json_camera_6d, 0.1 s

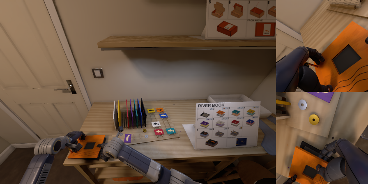R -238 340 601, -88 9 46, 37 75 56, 10, tips 16 38 122, 23 64 125, 6 63 125, -10 43 56, -22 41 51. L -375 334 623, -10 81 58, -6 58 -82, 63, tips 15 -8 124, 24 -86 126, 6 -86 125, -10 -40 66, -22 -39 60. Base. Camera 665, 0 -82 -57
{"right": {"position": [-0.238, 0.340, 0.601], "rotation": [0.296, -0.661, 0.690, 0.365, 0.746, 0.557], "gripper": 0.010, "thumb": [0.016, 0.038, 0.122], "index": [0.023, 0.064, 0.125], "middle": [0.006, 0.063, 0.125], "ring": [-0.010, 0.043, 0.056], "little": [-0.022, 0.041, 0.051]}, "left": {"position": [-0.375, 0.334, 0.623], "rotation": [0.993, 0.117, 0.014, -0.056, 0.576, -0.816], "gripper": 0.063, "thumb": [0.015, -0.008, 0.124], "index": [0.024, -0.086, 0.126], "middle": [0.006, -0.086, 0.125], "ring": [-0.010, -0.040, 0.066], "little": [-0.022, -0.039, 0.060]}, "base": [0.000, 0.000, 0.000]}

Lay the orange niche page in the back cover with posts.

{"right": {"position": [-0.227, 0.344, 0.603], "rotation": [0.282, -0.681, 0.676, 0.446, 0.717, 0.536], "gripper": 0.010, "thumb": [0.016, 0.038, 0.122], "index": [0.023, 0.063, 0.125], "middle": [0.005, 0.062, 0.125], "ring": [-0.010, 0.043, 0.056], "little": [-0.022, 0.041, 0.051]}, "left": {"position": [-0.375, 0.336, 0.624], "rotation": [0.993, 0.117, 0.014, -0.056, 0.572, -0.818], "gripper": 0.063, "thumb": [0.015, -0.008, 0.124], "index": [0.024, -0.086, 0.126], "middle": [0.006, -0.086, 0.125], "ring": [-0.010, -0.040, 0.066], "little": [-0.021, -0.039, 0.059]}, "base": [0.000, 0.000, 0.000]}
